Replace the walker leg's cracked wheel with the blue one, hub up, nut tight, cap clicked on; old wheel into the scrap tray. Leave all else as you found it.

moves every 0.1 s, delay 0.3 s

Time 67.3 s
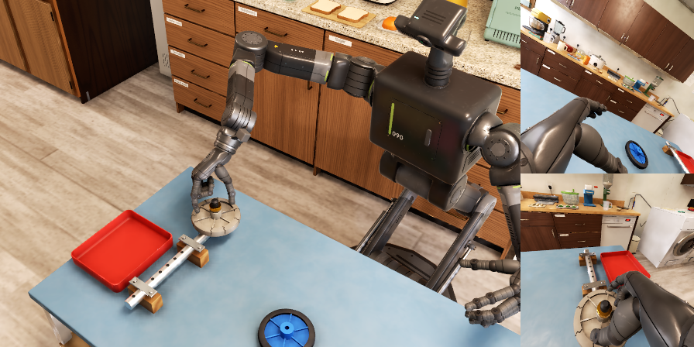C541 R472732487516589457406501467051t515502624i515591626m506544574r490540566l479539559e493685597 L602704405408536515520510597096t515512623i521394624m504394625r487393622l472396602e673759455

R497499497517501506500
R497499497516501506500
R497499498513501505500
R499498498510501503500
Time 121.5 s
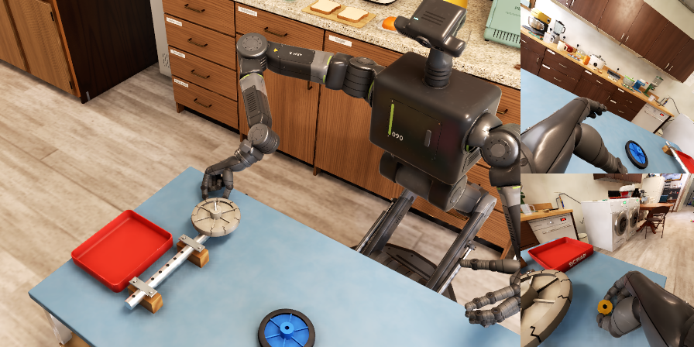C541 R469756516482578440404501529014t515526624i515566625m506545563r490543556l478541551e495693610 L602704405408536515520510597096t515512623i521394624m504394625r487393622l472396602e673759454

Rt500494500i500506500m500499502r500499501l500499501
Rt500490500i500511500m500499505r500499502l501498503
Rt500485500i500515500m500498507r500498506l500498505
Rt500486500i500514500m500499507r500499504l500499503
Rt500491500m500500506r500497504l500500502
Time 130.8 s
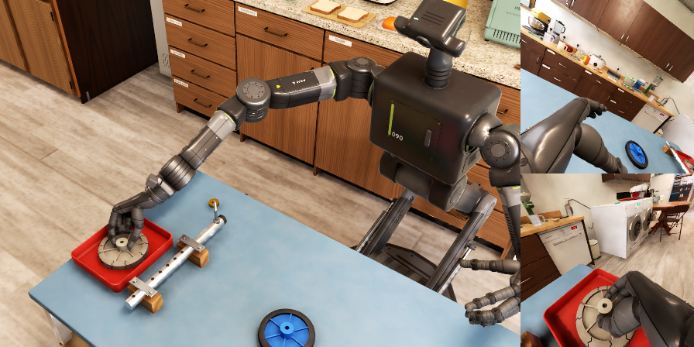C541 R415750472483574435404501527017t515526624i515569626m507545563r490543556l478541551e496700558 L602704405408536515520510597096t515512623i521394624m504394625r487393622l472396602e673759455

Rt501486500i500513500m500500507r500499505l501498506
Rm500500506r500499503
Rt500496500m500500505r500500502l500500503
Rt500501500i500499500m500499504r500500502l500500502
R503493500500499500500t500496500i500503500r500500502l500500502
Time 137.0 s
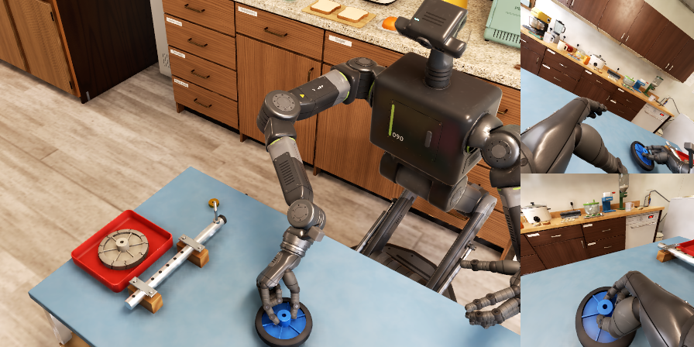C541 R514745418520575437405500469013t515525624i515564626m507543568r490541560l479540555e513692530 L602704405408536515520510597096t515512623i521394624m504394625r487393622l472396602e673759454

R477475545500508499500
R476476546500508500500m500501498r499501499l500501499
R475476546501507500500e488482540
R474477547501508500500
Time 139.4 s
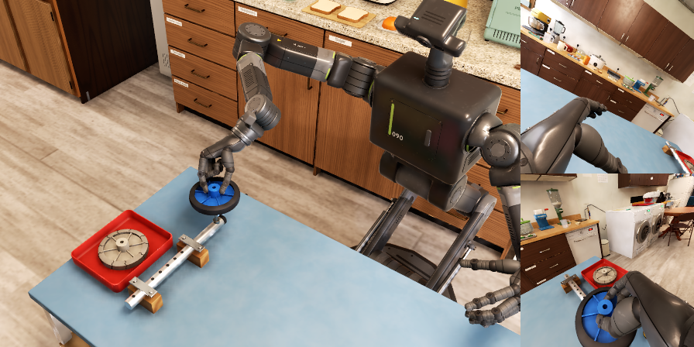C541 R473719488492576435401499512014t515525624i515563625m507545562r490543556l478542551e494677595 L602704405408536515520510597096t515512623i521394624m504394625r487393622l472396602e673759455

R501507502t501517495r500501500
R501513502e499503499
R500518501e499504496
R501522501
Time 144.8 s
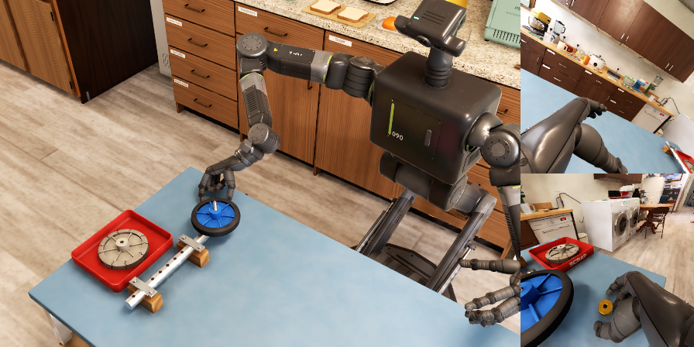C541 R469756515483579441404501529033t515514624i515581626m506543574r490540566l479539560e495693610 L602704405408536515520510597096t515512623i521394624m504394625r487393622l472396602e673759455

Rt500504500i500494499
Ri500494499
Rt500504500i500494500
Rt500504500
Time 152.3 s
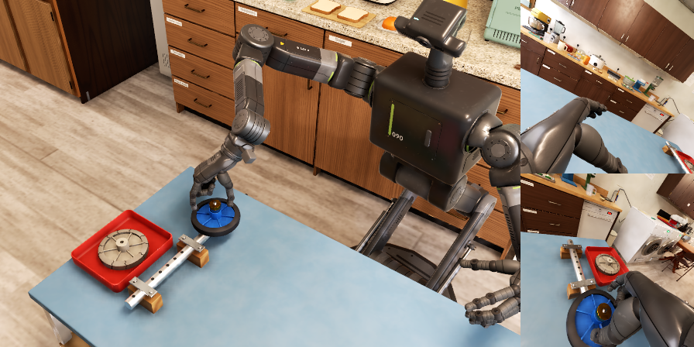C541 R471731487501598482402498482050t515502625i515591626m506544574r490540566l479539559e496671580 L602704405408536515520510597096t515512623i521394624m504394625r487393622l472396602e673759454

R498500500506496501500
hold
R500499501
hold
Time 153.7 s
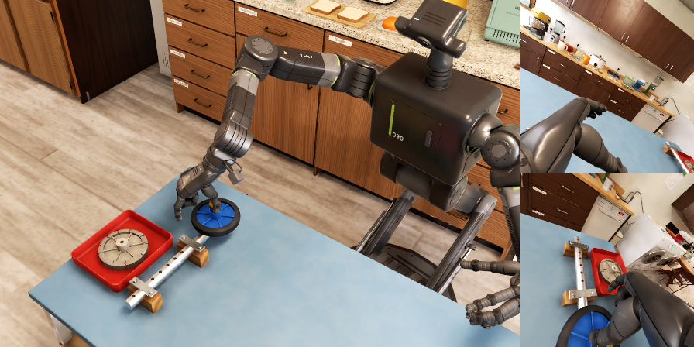C541 R461731479501600500404501472052t518501624i515591626m506544574r490540566l479539559e498672565 L602704405408536515520510598096t515512623i521394624m504394625r487393622l472396602e673759454

R514499518t494497500
R520500511t495492499
R522500499t498489499
R519500489t502488499
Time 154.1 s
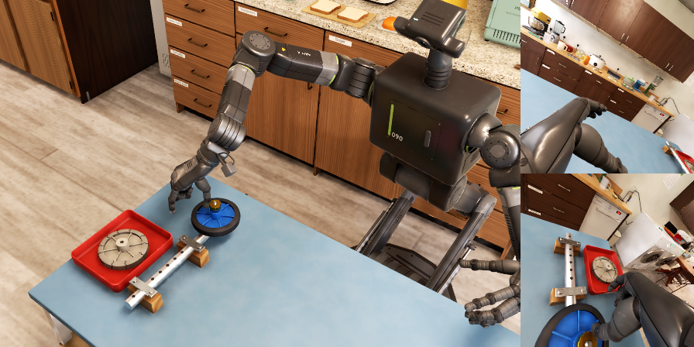C541 R459731486500600500404500472041t516511625i515591626m506544574r490540566l479539559e497672570 L602704405408536515520510597096t515512623i521394624m504394625r487393622l472396602e673759454

R510499482t506490500
R501499480t510495500
R490499485t511500501
R481499493t508505501
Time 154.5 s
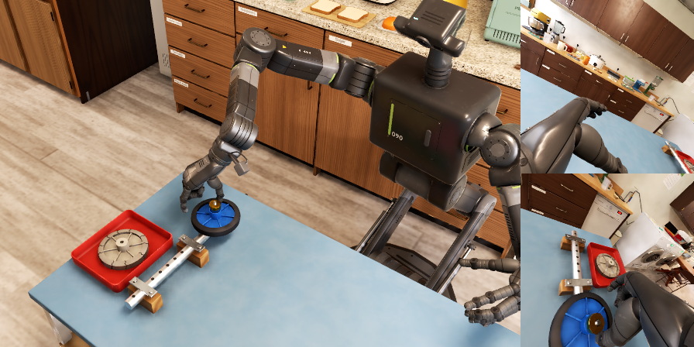C541 R466731486500600500404500472053t506499623i515591626m506544574r490540566l479539559e497670572 L602704406408536515520510597096t515512623i521394624m504394625r487393622l472396602e672759454

R479499503t503506501
R483499512t500507501
R493499519t497506501
R503500522t492504500
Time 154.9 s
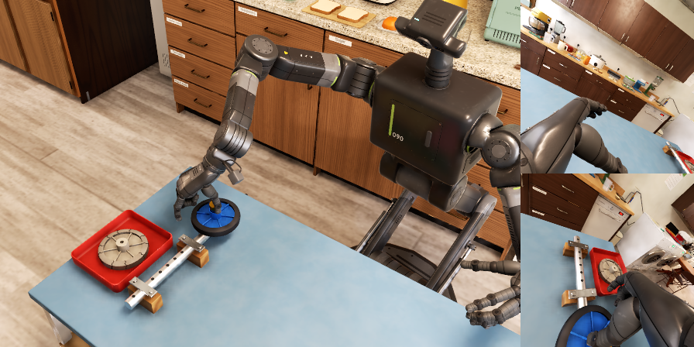C541 R461731480500600500404500472056t520497624i515591626m506544574r490540566l479539559e498672565 L602704405408536515520510598096t515512623i521394624m504394625r487393622l472396602e673759454

R513501519t489500500
R521502512t488493499
R523502501t490486499
R521501490t497481499e503496490
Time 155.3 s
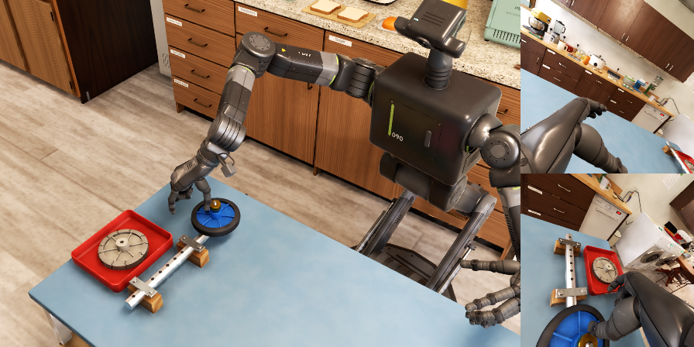C541 R459731486500600499404500473040t523513625i515591626m506544574r490540566l479539559e497672570 L602704405408536515520510597096t515512623i521394624m504394625r487393622l472396602e673759454

R512499482t502485499e505495482
R502498479t508491500e504500480
R490499484t511498501e502505484
R481499492t510503501e501504488
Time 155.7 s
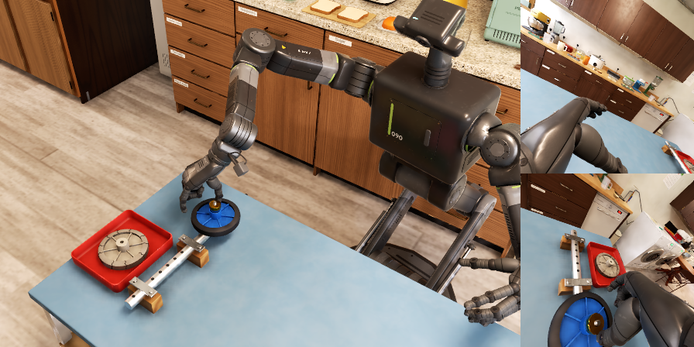C541 R466732486500600500404500472052t505500623i515591626m506544574r490540566l479539559e497671572 L602704406408536515520510597096t515512623i521394624m504394625r487393622l472396602e672759454

R479500503t506506501e499503499
R482499512t500508501
R492500520t497507500
R503500523t492507500
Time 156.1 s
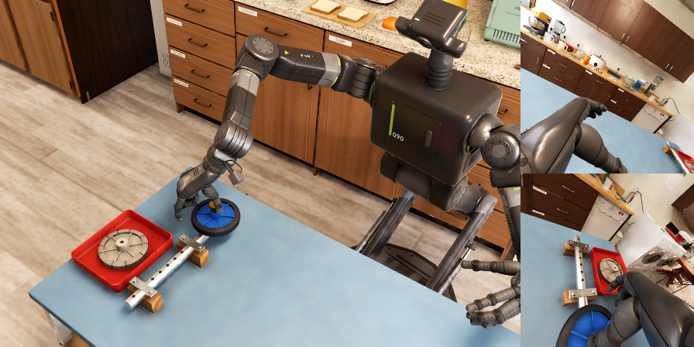C541 R461731479500600500404500472058t519494624i515591626m506544574r490540566l479539559e498672565 L602704405408536515520510598096t515512623i521394624m504394625r487393622l472396602e673759454

R513501520
R520502513t487494500
R523502502t486485500
R522502491t491479500
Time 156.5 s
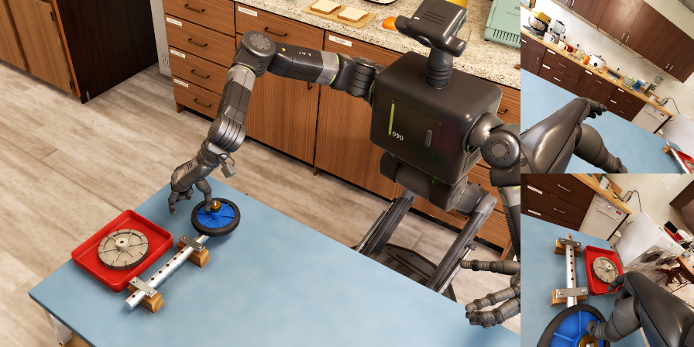C541 R459731485500600499404500473040t525513624i515591626m506544574r490540566l479539559e497672570 L602704405408536515520510597096t515512623i521394624m504394625r487393622l472396602e673758455

R514501482t499479499
R503499478t506486499
R491499483t510494500
R482499491t511501501
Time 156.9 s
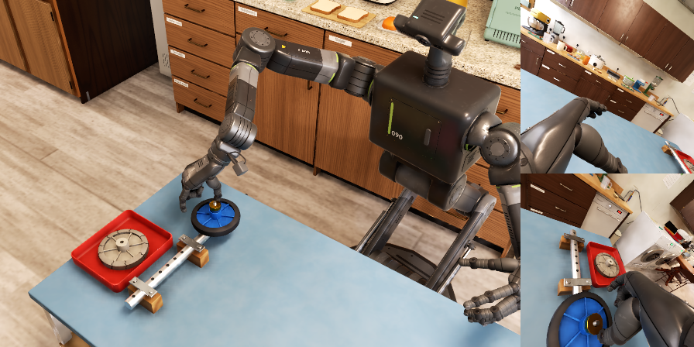C541 R465732486500600500404500472050t504503623i515591626m506544574r490540566l479539559e497670572 L602704406408536515520510597096t515512623i521394624m504394625r487393622l472396602e672759455

R479499503t508506501
R481500512t503509501
R490500520t498510501
R502500523t492510501
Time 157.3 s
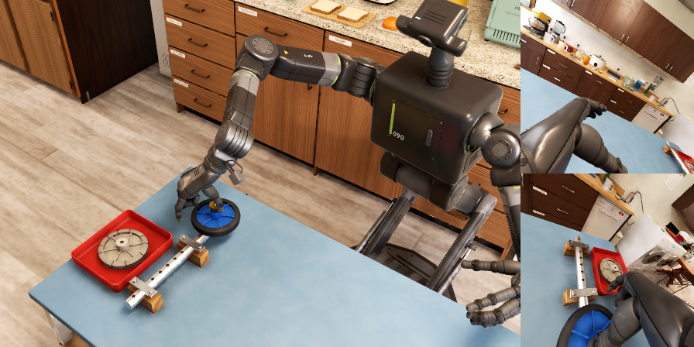C541 R462732479500600500404500472062t517490623i515591626m506544574r490540566l479539559e498672565 L602704405408536515520510598096t515512623i521394624m504394625r487393622l472396602e673758455

R512501521t490507501
R519502516t485500501
R526503508t482490501
R530503501t480480501
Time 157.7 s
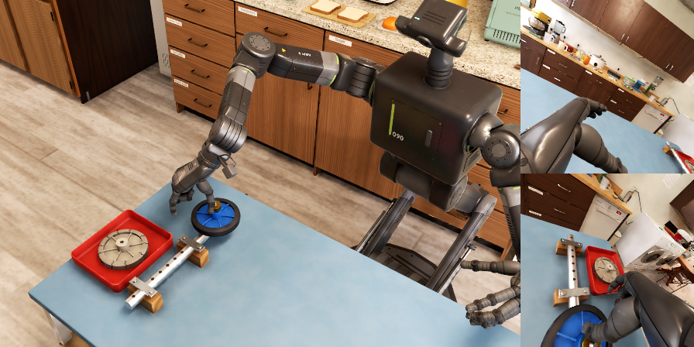C541 R460731484500600499404500473044t533509623i515591626m506544574r490540566l479539559e497672570 L602704405408536515520510598096t515512623i521394624m504394625r487393622l472396602e673758455

R524503501t477469501
Rt476460500
R503503506t476472495
Rt498496500
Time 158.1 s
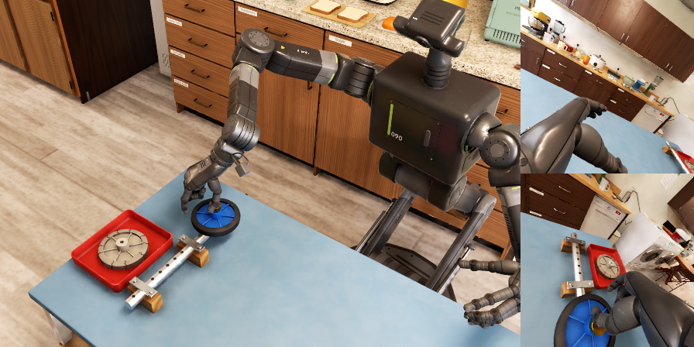C541 R468731484500600498404499473025t530528622i515591626m506544574r490540566l479539559e497670572 L601704405408536515520510597096t515512623i521394624m504394625r487393622l472396602e673759455

Rt507507502
Rt510511504
R501499500
R501499500
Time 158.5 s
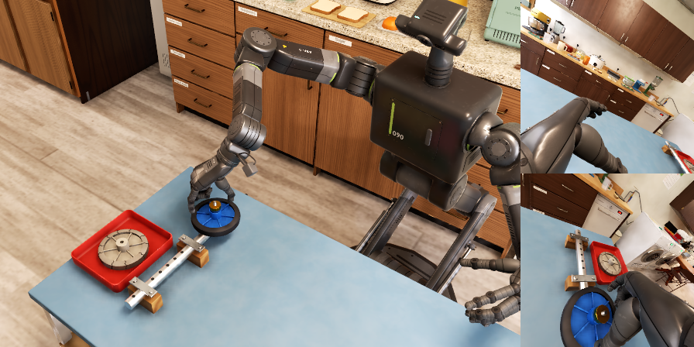C541 R470732486500600500404500472060t507493622i515591626m506544574r490540566l479539559e497670572 L602704405408536515520510597096t515512623i521394624m504394625r487393622l472396602e673759455

R501499500t501501500
hold
hold
hold
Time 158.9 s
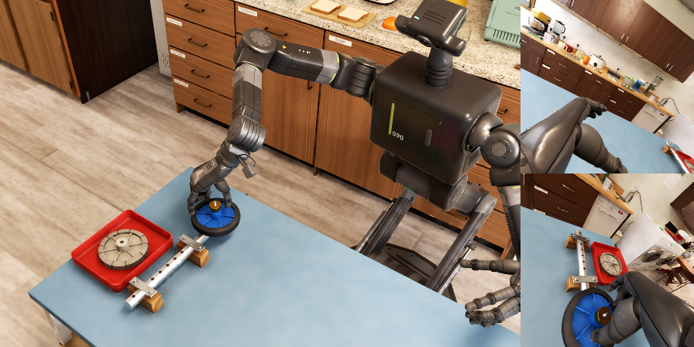C541 R470732485500600500404500472051t515502625i515591626m506544574r490540566l479539559e497670572 L602704405408536515520510597096t515512623i521394624m504394625r487393622l472396602e673758455

R492498492
R484498483
R480499484e503504481
R479499492e502503489
R480499504t499503500e499503499
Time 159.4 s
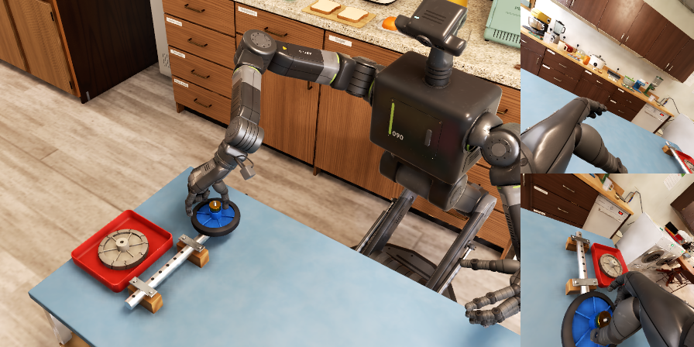C541 R467732483500600500404500472051t515502625i515591626m506544574r490540566l479539559e497671570 L602704405408536515520510597096t515512623i521394624m504394625r487393622l472396602e673758455

R484498513t498503500
R492498519
R502499522t493501500
R513500518t492497499
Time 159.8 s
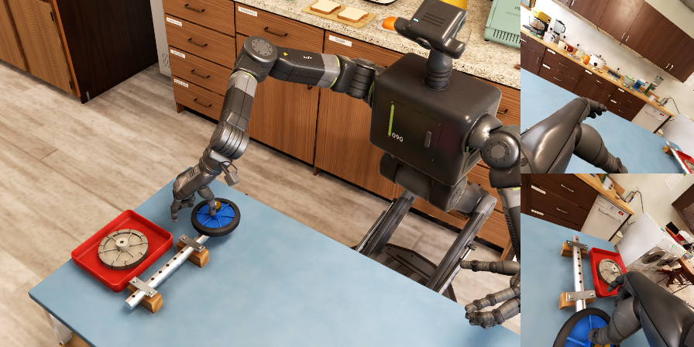C541 R460732480501600500404501472051t520501625i515591626m506544574r490540566l479539559e498673565 L602704405408536515520510598096t515512623i521394624m504394625r487393622l472396602e673759454

R522500511t492492499
R528501501t496487499
R528500495t502485499
R513499503t506489499
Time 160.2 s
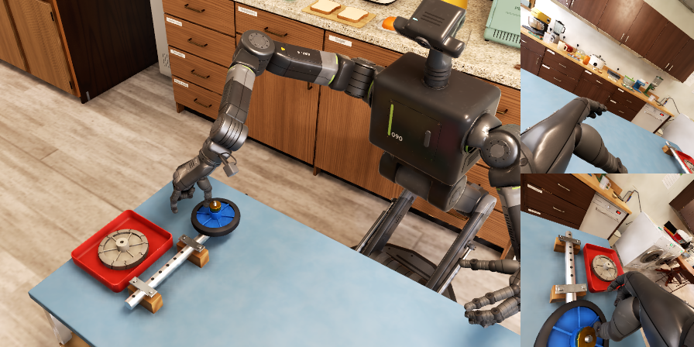C541 R460732487500600500404500473039t512514625i515591626m506544574r490540566l479539559e497672572 L601704405408536515520510597096t515512623i521394624m504394625r487393622l472396602e673759454

R495499516t505497500
R485500512t504502501
R487499499t502504501
R500499487
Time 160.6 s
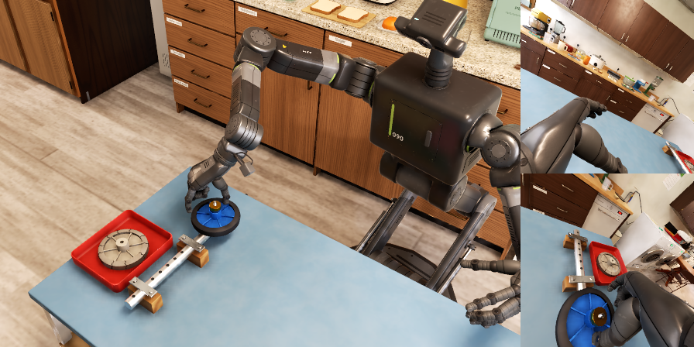C541 R467732488500600500404500472054t512498623i515591626m506544574r490540566l479539559e497671573 L602704405408536515520510598096t515512623i521394624m504394625r487393622l472396602e673759454

R511499481t500502500
R510498476t505503501
R505498474t508505501
R508498484t508508502e505496485
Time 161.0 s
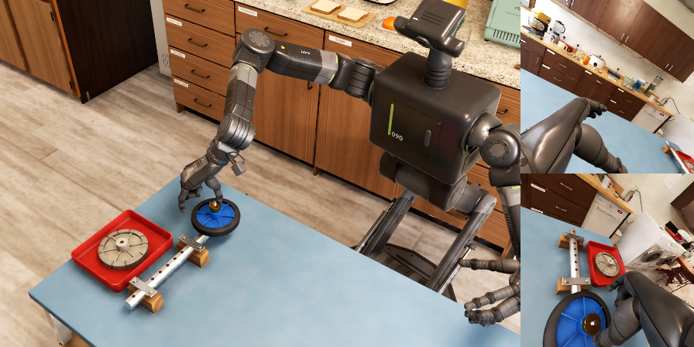C541 R464732487501600500404501472053t509499624i515591626m506544574r490540566l479539559e497672573 L602704405408536515520510597096t515512623i521394624m504394625r487393622l472396602e673759454

R516500499t503504501
R513498516t500501500
R503499527t498499500
R489498530
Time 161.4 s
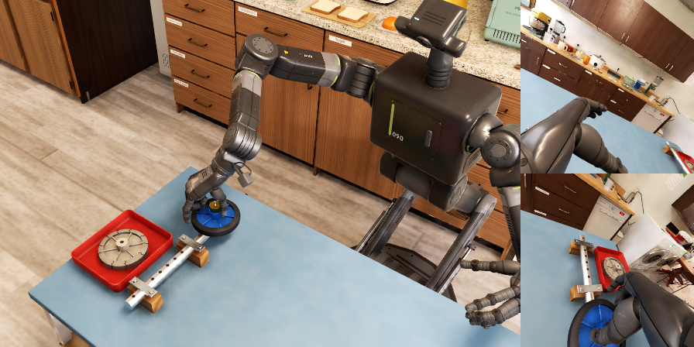C541 R468732479500600500404500472049t517503625i515591626m506544574r490540566l479539559e498671565 L602704405408536515520510598096t515512623i521394624m504394625r487393622l472396602e673759455

R481499525
R482500511
R488500496
R500499486
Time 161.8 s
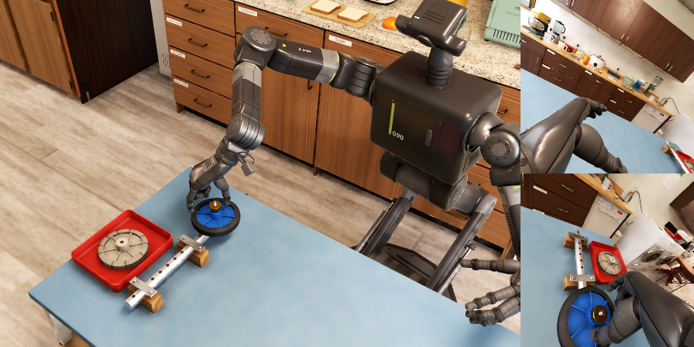C541 R468732489500600500404500472050t515502625i515591626m506544574r490540566l479539559e497670573 L602704405408536515520510597096t515512623i521394624m504394625r487393622l472396602e673759455

R510498481
R509498476t505502500
R505498474t510504501
R509498484t509508501
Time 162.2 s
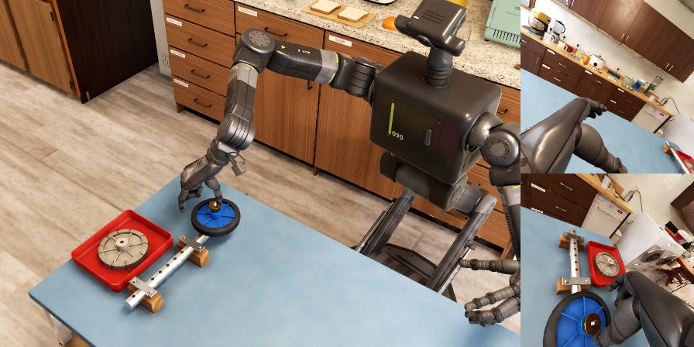C541 R464732487500600500404500472052t509500624i515591626m506544574r490540566l479539559e497671573 L602704405408536515520510597096t515512623i521394624m504394625r487393622l472396602e672758455

R516499499
R513499515t499501500
R503498526t498499500e497495522
R490499530e496498527
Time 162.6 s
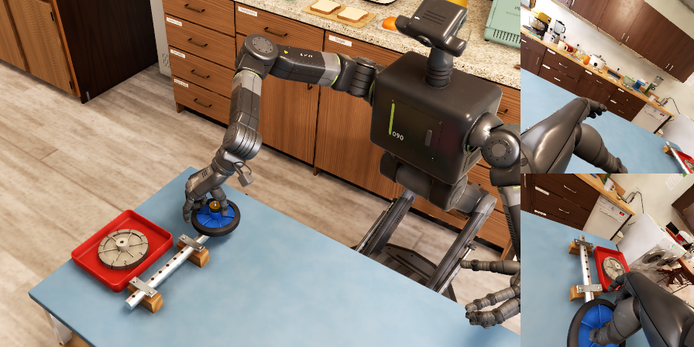C541 R469732479500600500404500472050t517503624i515591626m506544574r490540566l479539559e498671565 L602704405408536515520510598096t515512623i521394624m504394625r487393622l472396602e673758455

R481500526e496502523
R481500511
R487499496
R501498486
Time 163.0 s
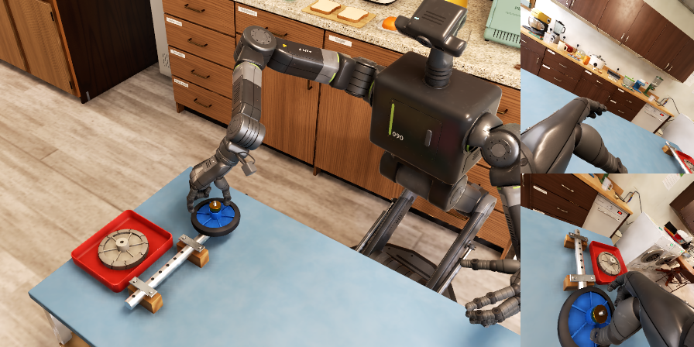C541 R468732489500600500404500472050t516502624i515591626m506544574r490540566l479539559e497670573 L602704405408536515520510597096t515512623i521394624m504394625r487393622l472396602e673759455

R510499481
R509498476
R504498474t508505501
R508498484t508508502
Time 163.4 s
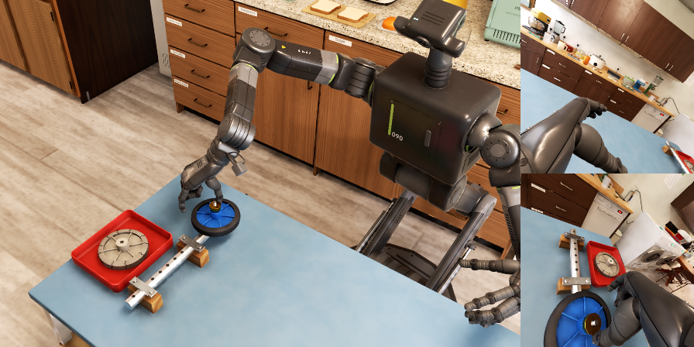C541 R465732487500600500404501472053t509500624i515591626m506544574r490540566l479539559e497671573 L602704405408536515520510597096t515512623i521394624m504394625r487393622l472396602e672759454

R516500500t503505501
R514498516t500501500
R503498526t498499500
R489499529
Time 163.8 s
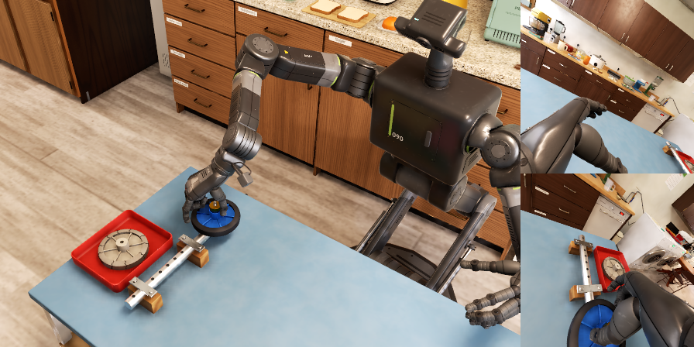C541 R468732479500600500404500472050t517503625i515591626m506544574r490540566l479539559e499671565 L602704405408536515520510598096t515512623i521394624m504394625r487393622l472396602e673759454

R481500525t499499500
R481500511
R487499496
R501499486
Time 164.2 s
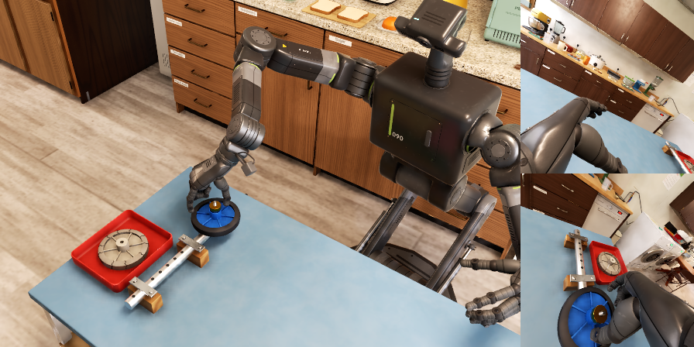C541 R468732489500600500404500472050t515503625i515591626m506544574r490540566l479539559e497670573 L602704405408536515520510597096t515512623i521394624m504394625r487393622l472396602e673759454

R511499482e504497481
R509498476e506496476
R504497474t508504501
R508498484t508508501
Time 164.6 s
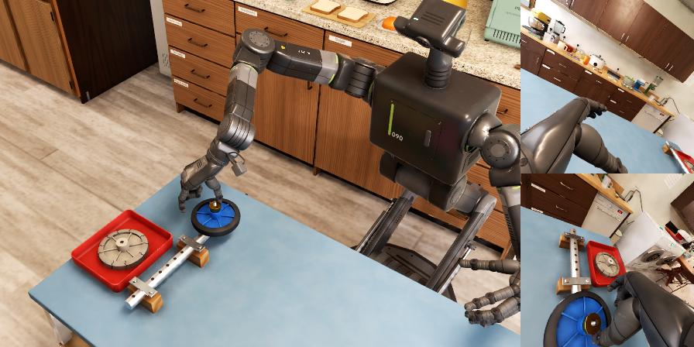C541 R465733487501600500404501472053t509500624i515591626m506544574r490540566l479539559e497672573 L602704405408536515520510597096t515512623i521394624m504394625r487393622l472396602e672759454

R516500499t503505500
R512498515t500501500
R502498524t498499500
R498499518
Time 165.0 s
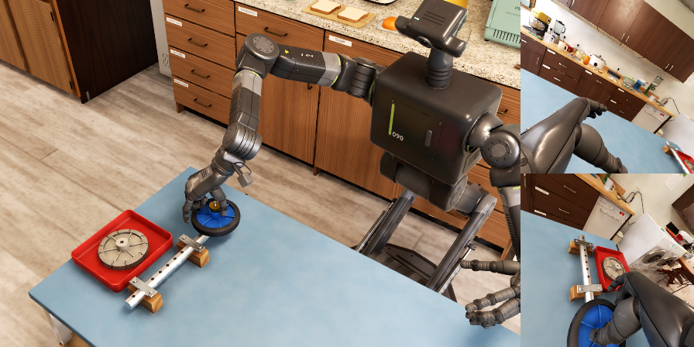C541 R469733479500600500404500472050t517503625i515591626m506544574r490540566l479539559e499671565 L602704405408536515520510598096t515512623i521394624m504394625r487393622l472396602e673759455

R499499507
R500500501
hold
hold
